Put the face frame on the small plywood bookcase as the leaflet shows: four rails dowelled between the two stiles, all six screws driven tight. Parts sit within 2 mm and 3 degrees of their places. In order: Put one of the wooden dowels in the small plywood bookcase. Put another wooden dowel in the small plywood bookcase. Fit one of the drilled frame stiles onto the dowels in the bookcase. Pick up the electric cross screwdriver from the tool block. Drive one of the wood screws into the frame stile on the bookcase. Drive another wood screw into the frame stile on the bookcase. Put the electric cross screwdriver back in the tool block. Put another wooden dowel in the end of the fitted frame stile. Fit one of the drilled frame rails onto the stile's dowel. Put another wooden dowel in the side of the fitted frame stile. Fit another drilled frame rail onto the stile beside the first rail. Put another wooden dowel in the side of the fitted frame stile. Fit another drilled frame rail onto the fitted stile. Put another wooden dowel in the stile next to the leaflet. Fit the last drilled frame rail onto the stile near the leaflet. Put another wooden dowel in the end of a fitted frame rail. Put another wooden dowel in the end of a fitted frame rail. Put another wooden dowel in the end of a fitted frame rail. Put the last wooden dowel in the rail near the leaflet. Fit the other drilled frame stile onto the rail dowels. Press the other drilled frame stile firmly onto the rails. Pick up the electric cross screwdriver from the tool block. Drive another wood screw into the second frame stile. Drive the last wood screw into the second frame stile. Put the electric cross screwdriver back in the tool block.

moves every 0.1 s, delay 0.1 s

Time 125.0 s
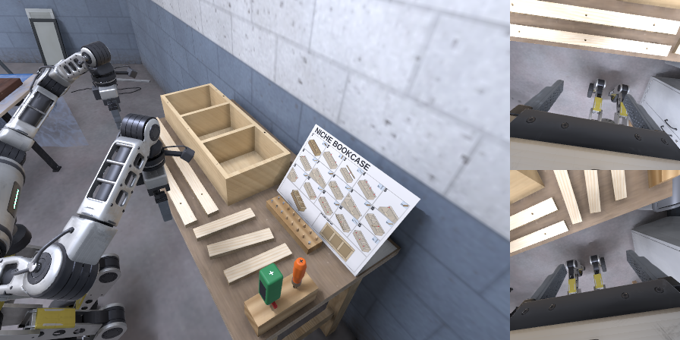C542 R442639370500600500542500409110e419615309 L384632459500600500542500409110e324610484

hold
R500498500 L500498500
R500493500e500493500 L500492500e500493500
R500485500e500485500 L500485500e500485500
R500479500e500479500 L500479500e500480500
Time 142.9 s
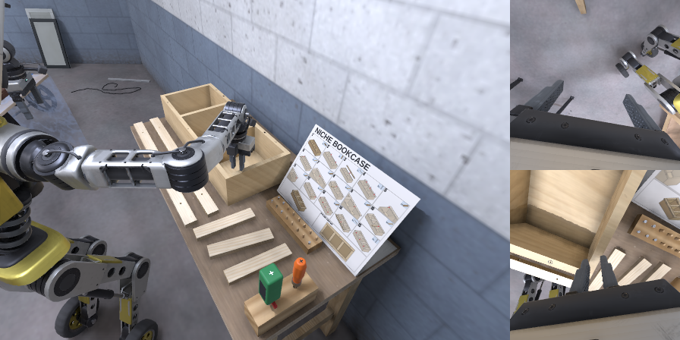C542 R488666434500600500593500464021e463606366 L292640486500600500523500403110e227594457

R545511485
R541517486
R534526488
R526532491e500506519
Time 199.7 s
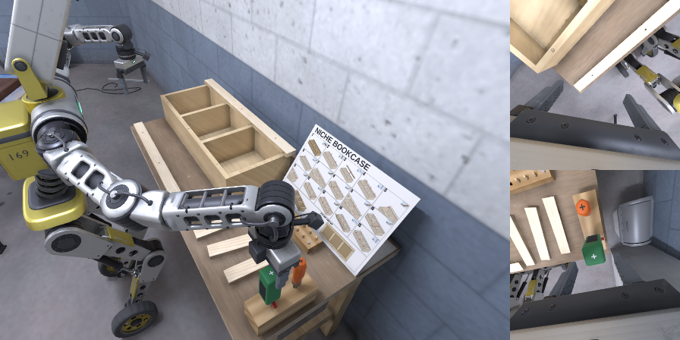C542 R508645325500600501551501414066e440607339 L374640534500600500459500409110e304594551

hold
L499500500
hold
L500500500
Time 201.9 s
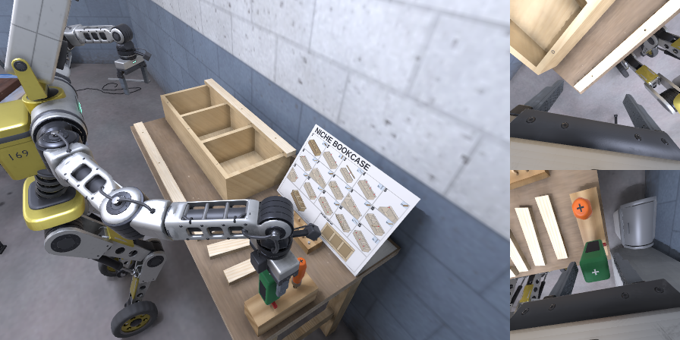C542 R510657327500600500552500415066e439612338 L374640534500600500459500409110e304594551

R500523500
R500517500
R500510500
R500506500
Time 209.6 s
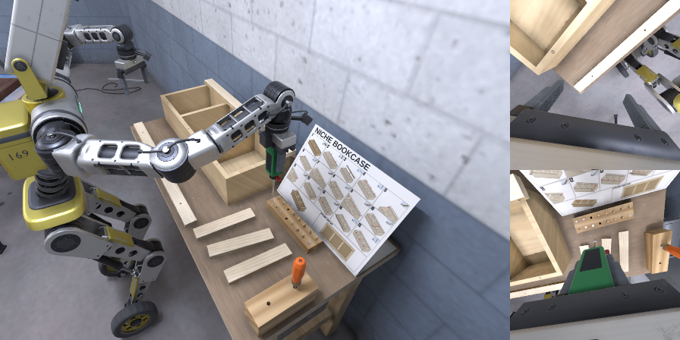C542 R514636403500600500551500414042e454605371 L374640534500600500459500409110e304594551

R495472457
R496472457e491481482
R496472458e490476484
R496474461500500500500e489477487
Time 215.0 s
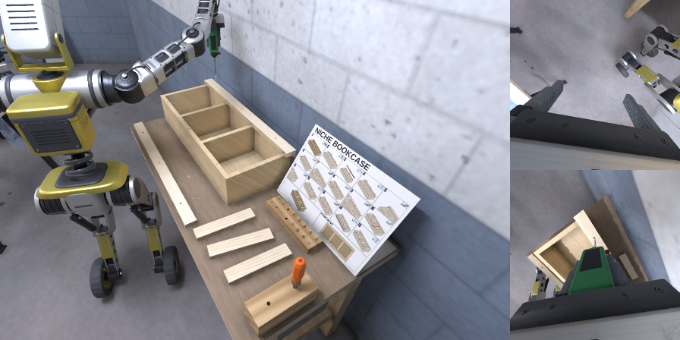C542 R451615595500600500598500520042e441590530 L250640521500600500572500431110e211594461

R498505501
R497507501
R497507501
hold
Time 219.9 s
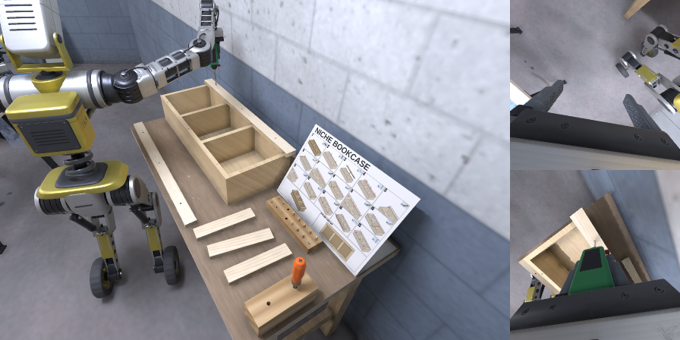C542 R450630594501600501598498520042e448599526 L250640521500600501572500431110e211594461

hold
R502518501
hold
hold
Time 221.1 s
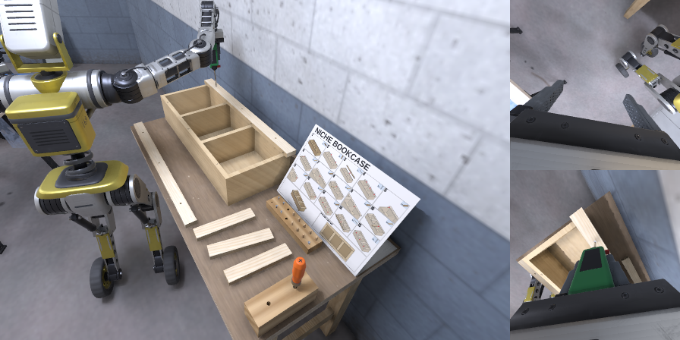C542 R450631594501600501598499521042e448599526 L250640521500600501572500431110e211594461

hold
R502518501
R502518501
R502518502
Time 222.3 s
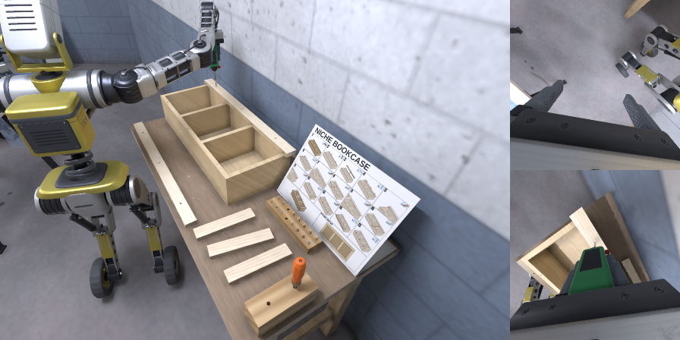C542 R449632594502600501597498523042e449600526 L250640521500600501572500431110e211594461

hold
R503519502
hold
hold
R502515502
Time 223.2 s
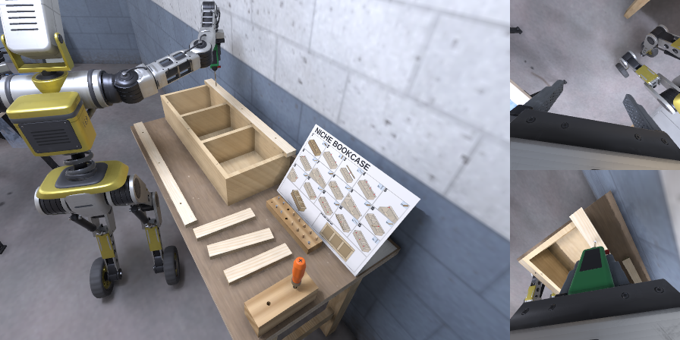C542 R450631595500600500598500520042e448600526 L250640521500600500572500431110e211594461

R508483498
R509489498
R509497498500500499500
R506500499
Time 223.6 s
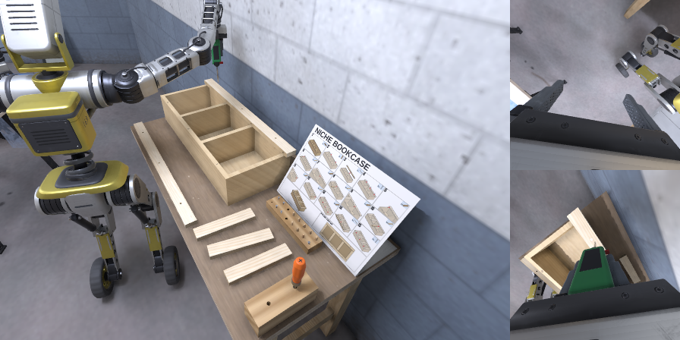C542 R454626594500600500598500519042e447597527 L250639521500600500572500431110e211594461

hold
R500499500
hold
B499500499
B498500494
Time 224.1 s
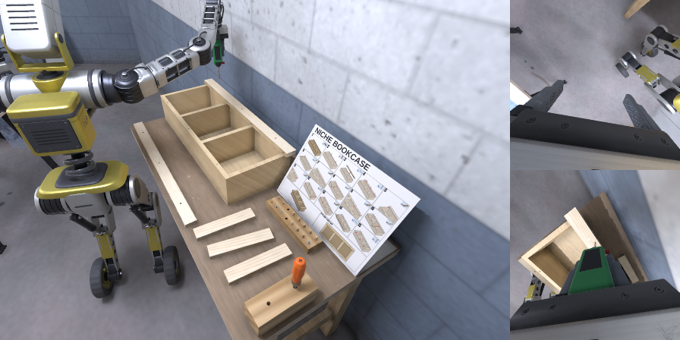C542 R455626594501600500598499519042e447597527 L250640521500600500572500431110e211594461

B496500485
B493500474
R501499499 L501500500 B490500463
R501499498 B488501453
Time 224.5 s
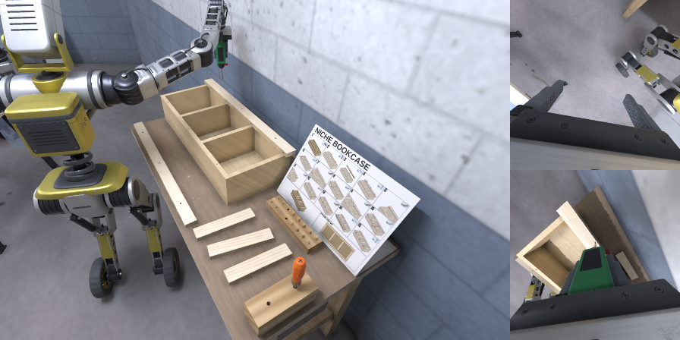C542 R461626587501600500599499515042e450597520 L253640523500600500569500428110e211594465

R501499498 B486501445
B484501437
L500500500 B482501431
R501499499 B481501427
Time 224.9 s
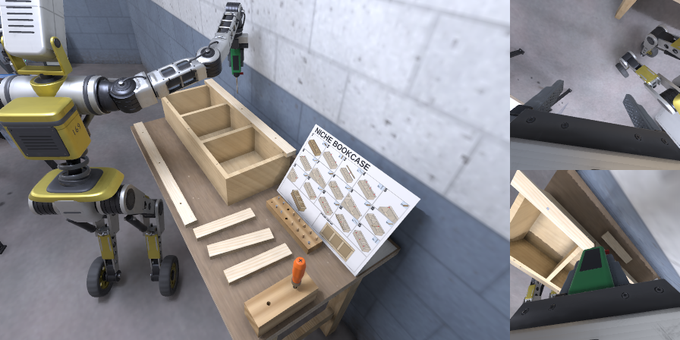C542 R482626559501600500600499499042e461597495 L267640531500600500556500417110e216594480

B480501424
B480502422
L500500500 B480502422
B480501424
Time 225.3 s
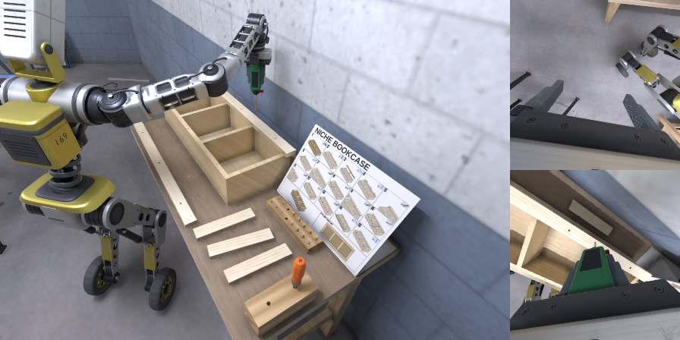C542 R503626515500600500597500476042e467597457 L287640537500600500536500407110e225594500

B481501428
B483501432
L499501500 B484501438
R499499501 B486501446
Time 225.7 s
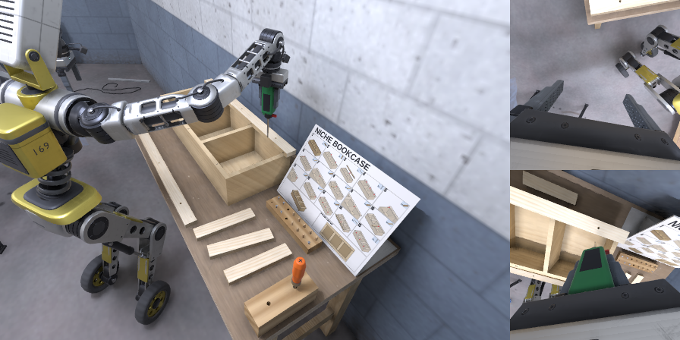C542 R513626468500600500589500455042e465597421 L307639538500600500514500401110e239594516

R499499501 B488501455
B491500465
B494500475
R500499501 L499500500 B496500485
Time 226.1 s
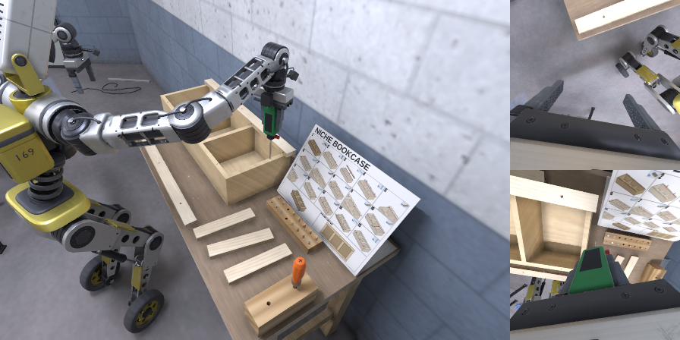C542 R513626439500600500582500443042e460597398 L320640537500600500500500400110e249594524

R500499503
hold
hold
R500499499
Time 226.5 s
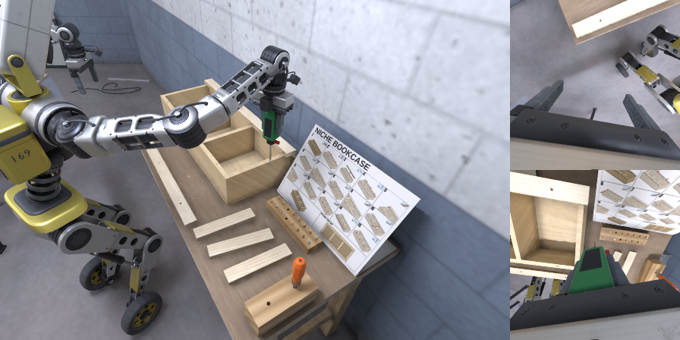C542 R513626434500600500580499441042e458597395 L322640536500600500498500400110e251594525

L499500500
hold
hold
hold
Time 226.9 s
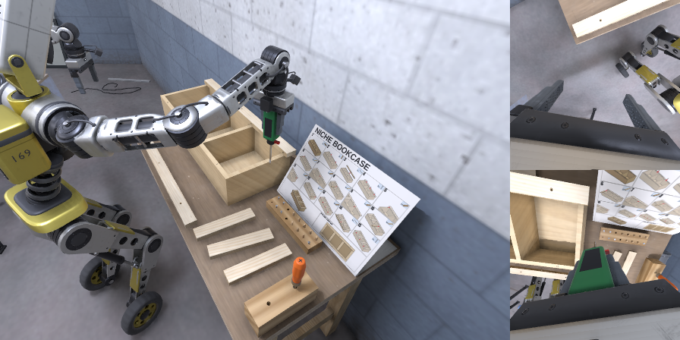C542 R513626434500600500580499441042e458597395 L322640537500600500498500400110e251594525

R501504497
R503511493
R506521488
R508529484
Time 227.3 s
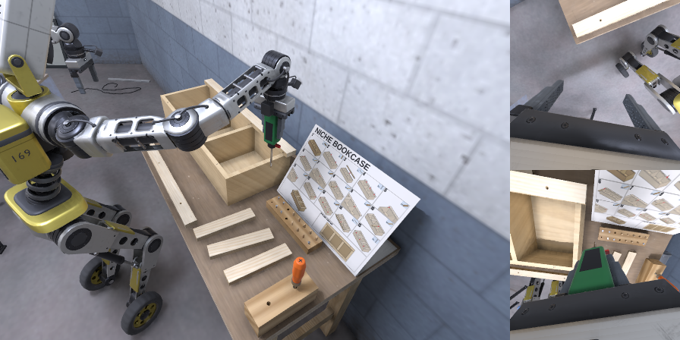C542 R514630432500600500580499440042e459599393 L322640537500600500498500400110e251594525

R509535481
R510537480
R510535481
R509532482
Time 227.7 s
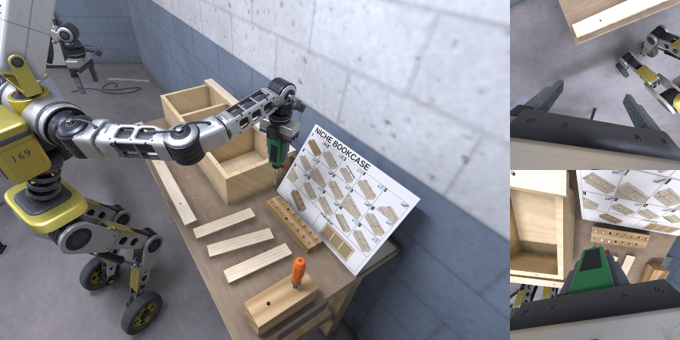C542 R519648423500600500580500440042e458606386 L322640536500600500498500400110e251594525

R506523486
R504514491
R502506496
R500501499
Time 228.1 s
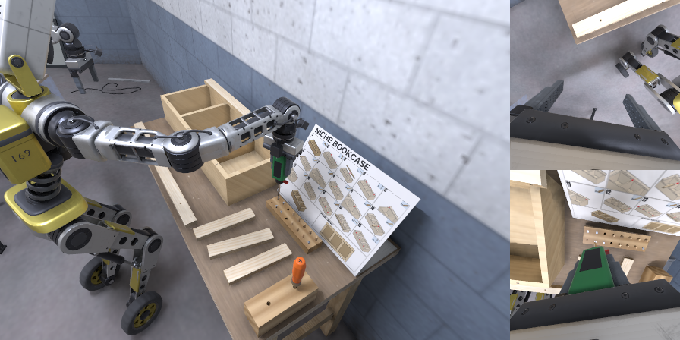C542 R521655418500600500580500440042e458608384 L322640536500600500498500400110e251594525

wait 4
R500499501
hold
R500499501
hold
hold
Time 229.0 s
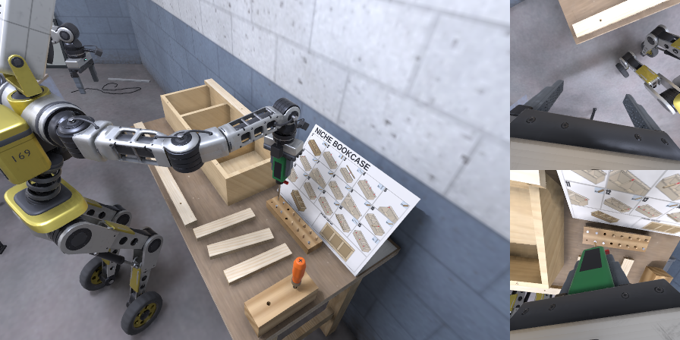C542 R521655419500600500580499440042e458608385 L322640537500600500497500400110e251594525

R499502499
R498506498
R497509498
R497510498
R498510498
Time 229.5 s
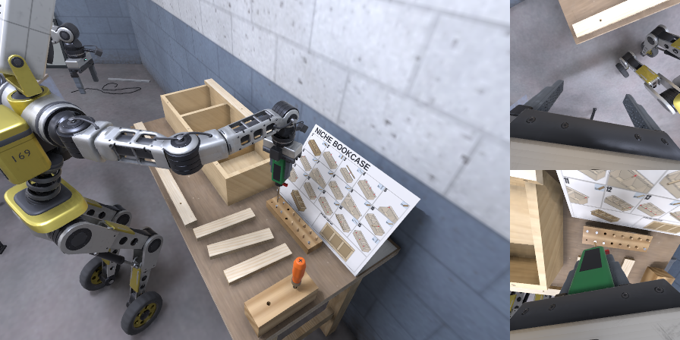C542 R521658418500600500580499441042e458609383 L322640536500600500497500400110e251594525

R499508499
R500506500
R500506499
R500506499500499501500
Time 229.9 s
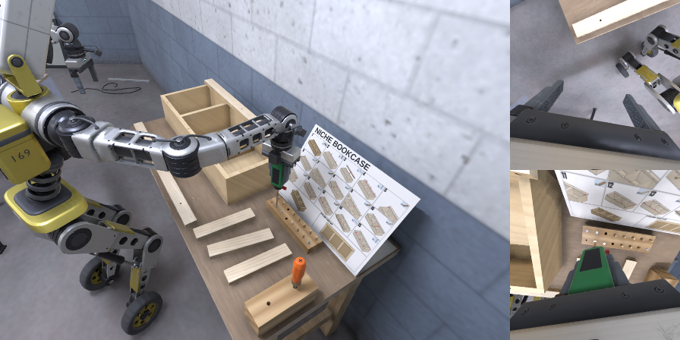C542 R520661418501600500580499440042e457610382 L322640537501600500497500400110e251594525

hold
hold
hold
hold
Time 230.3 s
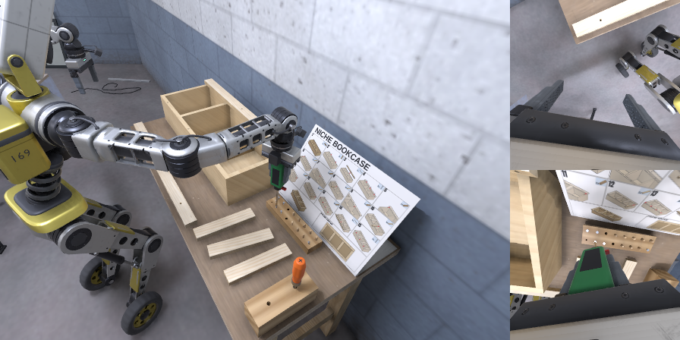C542 R520661417500600500581500441042e457610382 L322640536501600500498500400110e251594525

hold
hold
hold
R501501500
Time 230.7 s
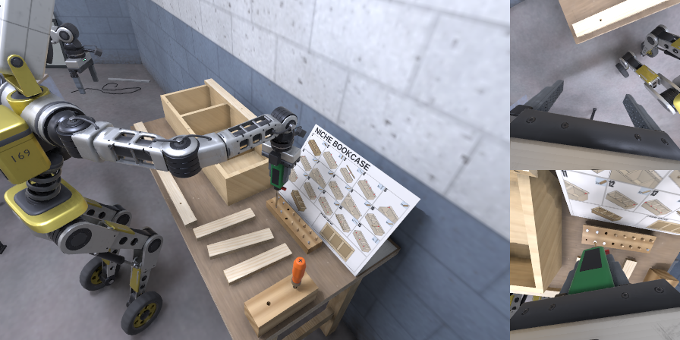C542 R520661418500600500581500441042e457610382 L322640537501600500498500400110e251594525

R501496500
R501489500
R500482500
R499478500
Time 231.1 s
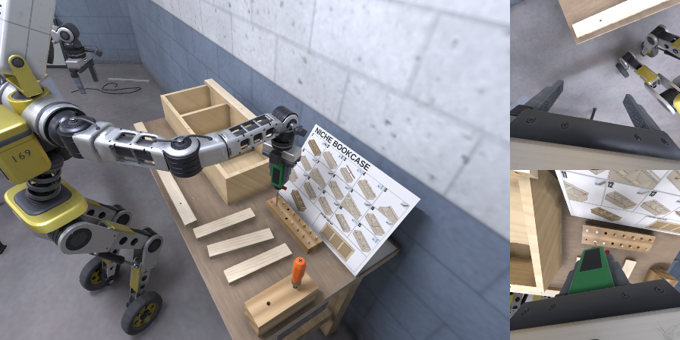C542 R520660417500600500581500441042e457610382 L322640536500600500497500400110e251594525

R500478501
R500481501e501491504
R500485500
R500491499
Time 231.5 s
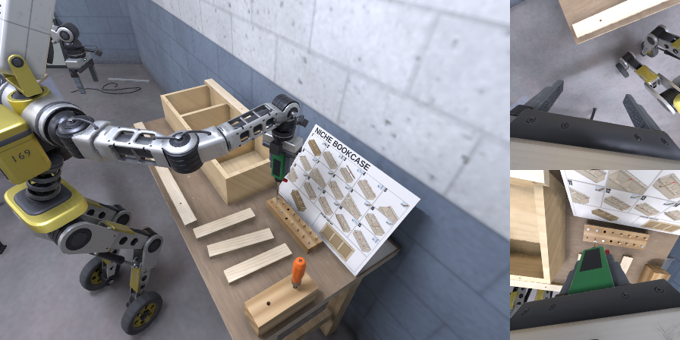C542 R520651418500600500581500441042e458607383 L322640537500600500497500400110e251594525

hold
hold
R498492504
R496484508
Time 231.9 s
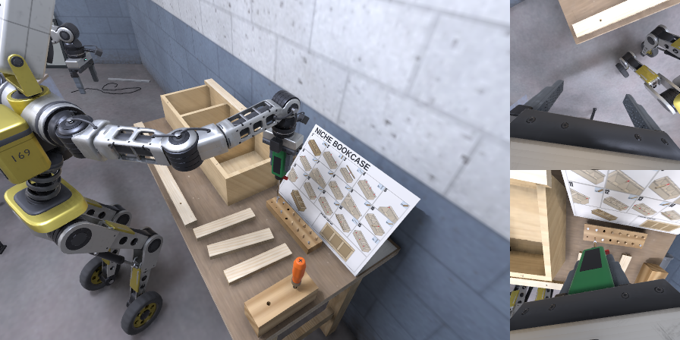C542 R520649417500600500581500441042e458606384 L322640536500600500497500400110e251594525

R494471514
R492462519
R489459524
R486462529
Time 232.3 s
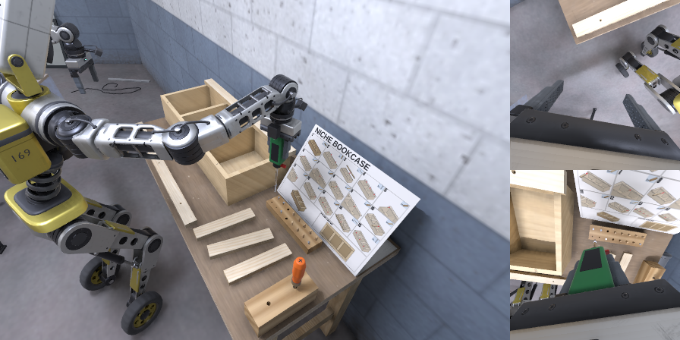C542 R518638423500600500581500441042e458603387 L322640536500600500498500400110e251594525

R484471535
R482481541e500489521
R480488545e500490522
R479490546
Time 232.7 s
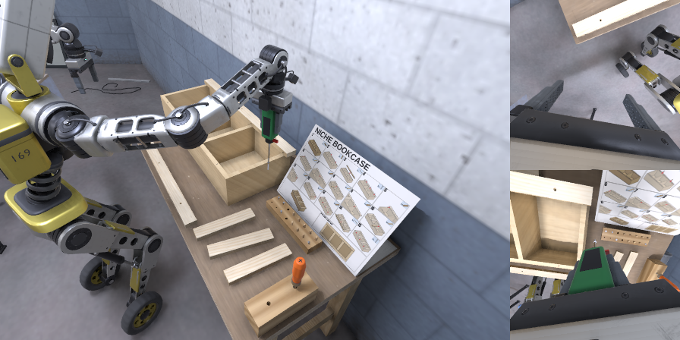C542 R510625440500600500581500441042e459597399 L322640536500600500498500400110e251594525

R479490546
R480489544
R481485542
R482482538
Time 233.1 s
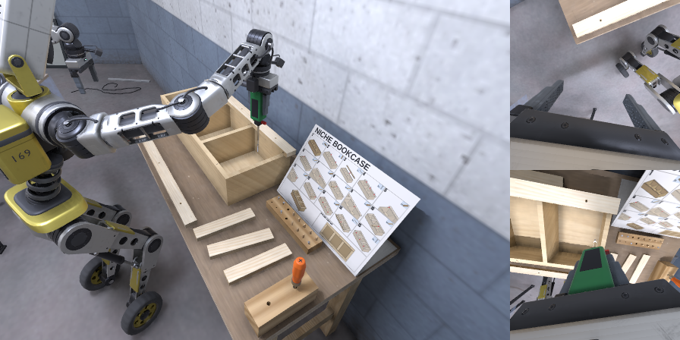C542 R502621458500600500581500441042e458594408 L322640537500600500498500400110e251594525

R487483529501500500500
R492488518
R496494507
hold
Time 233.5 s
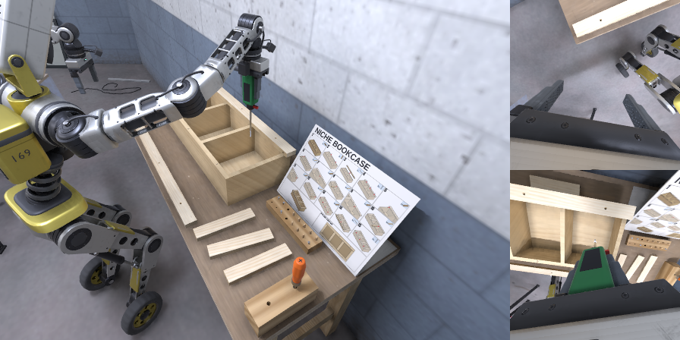C542 R496615471500600500581500441042e455590419 L322640537500600500497500400110e251594525

R500499500
hold
B501500501
B510500504
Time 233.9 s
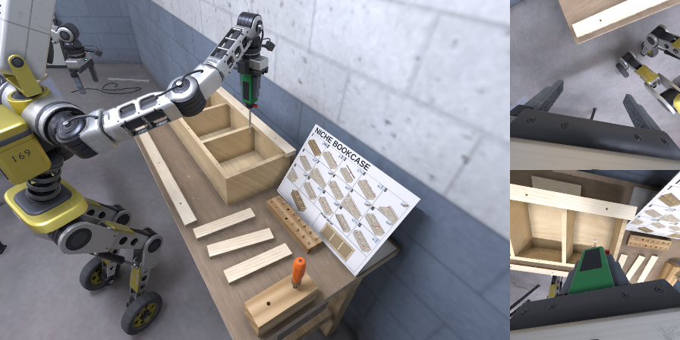C542 R496615471500600500581500441042e455590420 L322640537500600500497500400110e251594525

B525500510
B539501517
B545501520
B543501518
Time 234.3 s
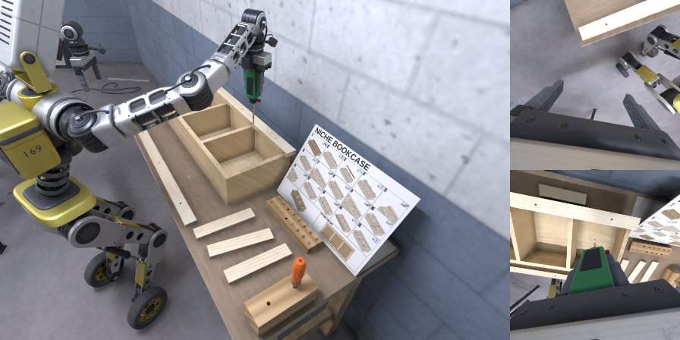C542 R500615484500600501582501443042e461590431 L324640544500600500500500400110e253594531

B531500513
B514500507
B502500510
B498500524
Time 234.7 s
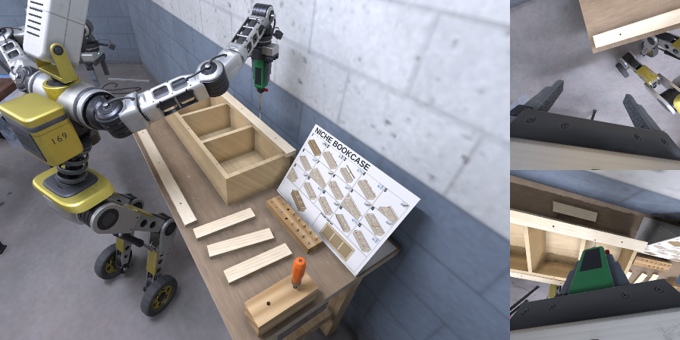C542 R506615503499600500585500447042e468590448 L328640555500600500505500400110e257594539

R499498501 L499500500 B498500542
R499499503 L499501501 B499500555
L498500500 B500500559
B501500555
